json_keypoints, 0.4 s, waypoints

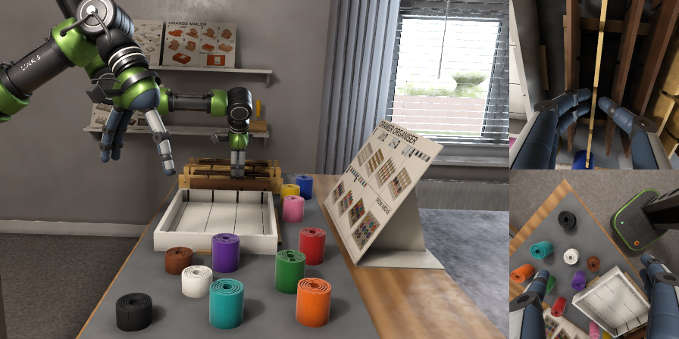R 416 -247 243, 0 0 -100, -82 58 0, 126, tips 0 -75 146, 12 74 147, -12 74 147. L 572 330 66, 0 -5 -100, 0 100 -5, 10, tips 0 14 146, 12 -13 147, -12 -13 147. Base. Camera 607 -985 415, 1 97 -24, 100 0 4
{"right": {"points": [416.3, -246.5, 362.8, 476.1, -288.6, 242.9, 356.6, -204.6, 242.7], "thumb": [0.0, -74.9, 145.6], "index": [11.5, 73.7, 146.7], "middle": [-11.5, 73.7, 146.7]}, "left": {"points": [571.7, 335.8, 185.5, 571.8, 345.5, 64.9, 571.8, 315.3, 66.3], "thumb": [0.0, 14.5, 145.6], "index": [11.5, -12.8, 146.6], "middle": [-11.5, -12.9, 146.6]}, "base": [0.0, 0.0, 0.000]}

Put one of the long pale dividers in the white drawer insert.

{"right": {"points": [416.3, -246.5, 362.7, 476.2, -288.6, 242.8, 356.6, -204.6, 242.6], "index": [11.5, 73.6, 146.8], "middle": [-11.5, 73.6, 146.8]}, "left": {"points": [571.5, 335.8, 185.4, 571.6, 340.3, 65.1, 571.7, 320.3, 66.0], "thumb": [0.0, 6.7, 145.2], "index": [11.5, -6.3, 146.8], "middle": [-11.5, -6.3, 146.8]}, "base": [0.1, 0.0, 0.000]}
